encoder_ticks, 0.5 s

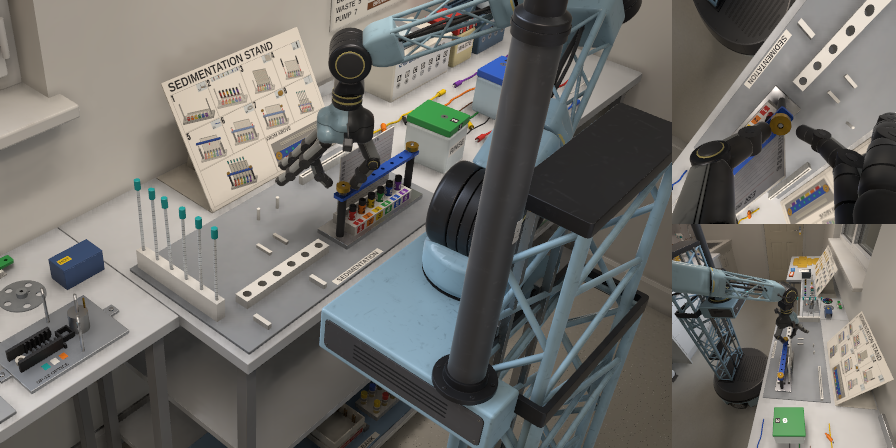R joints 85 64 79 130 -75 65 0, 495 -206 938, -1 1 -100, 77 64 0, 33, tips 0 -29 176, 30 121 160, 0 27 178, -30 119 162. Torso joints 543. Camera -419 969 1952, 49 -63 -60, -76 -65 6
3011,2771,2945,3527,1199,2791,2043,33,0,-29,176,30,121,160,0,27,178,-30,119,162,543

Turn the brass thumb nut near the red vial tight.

3005,2767,2952,3534,1202,2792,2056,32,0,-29,176,30,125,156,0,27,178,-30,125,156,543
